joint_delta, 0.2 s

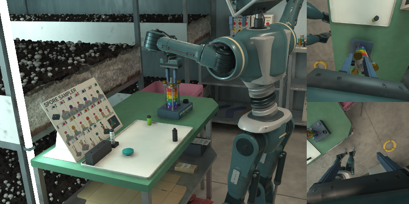R joints -9 127 34 105 -49 99 -148, 354 -325 1315, 0 0 -100, 0 -100 0, 110. L joints 106 26 -109 93 -76 77 164, 479 93 1079, 0 -1 -100, 98 19 0, 32. Torso joints 501. Base. Camera -866 1485 1653, 69 -64 -34, -69 -72 -6

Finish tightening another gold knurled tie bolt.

L489499494501489489502500 B500500500
